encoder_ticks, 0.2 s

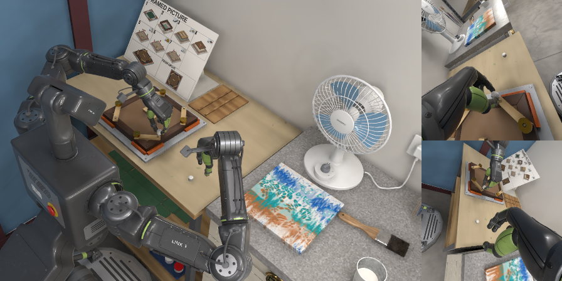R joints 101 76 -62 122 120 -84 -6, 331 -238 197, 0 0 -100, 49 87 0, 31, tips 15 24 124, 23 70 125, 6 70 125, -10 41 66, -21 39 59. L joints 97 45 -84 116 100 -60 -1, 406 56 88, 0 -1 -100, -30 95 -1, 4, tips 15 -34 124, 16 -61 125, 7 -45 63, -10 -41 57, -22 -42 51. Torso joints 269. Base. Camera -357 -825 1191, 55 46 -70, 70 -71 8
3200,2913,1346,3431,3409,1090,1978,31,15,24,124,23,70,125,6,70,125,-10,41,66,-21,39,59,3151,2562,1097,3363,3187,1361,2033,4,15,-34,124,16,-61,125,7,-45,63,-10,-41,57,-22,-42,51,269,0,0,2048

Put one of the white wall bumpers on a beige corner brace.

3200,2913,1346,3431,3408,1090,1978,31,15,24,124,24,70,125,6,70,126,-10,41,66,-22,39,59,3132,2575,1098,3353,3203,1357,1980,0,16,-46,120,17,-50,121,7,-45,62,-10,-43,56,-21,-42,51,269,0,0,2048
